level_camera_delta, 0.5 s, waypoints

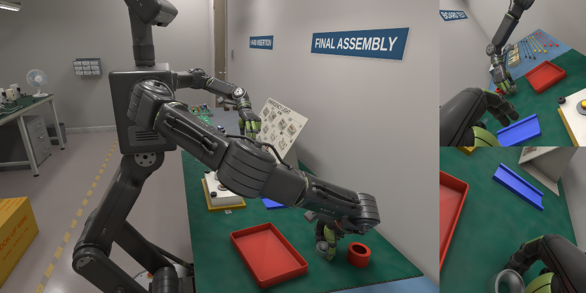R 290 545 596, 0 100 0, 1 0 100, 42, tips 15 16 125, 24 73 126, 7 73 126, -10 40 66, -21 39 59. L 105 378 1024, -1 93 -35, -30 33 89, 57, tips 15 -11 125, 24 -83 125, 6 -83 125, -10 -40 66, -21 -39 60. Base. Camera 564, 0 37 93, 100 1 0

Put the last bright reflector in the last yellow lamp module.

R489470511500500500483t501516497i499491498m499492497r500500495l501501495 L500500500500500500501t500500500i500499500m500500500r500500499l500500500 B500500500
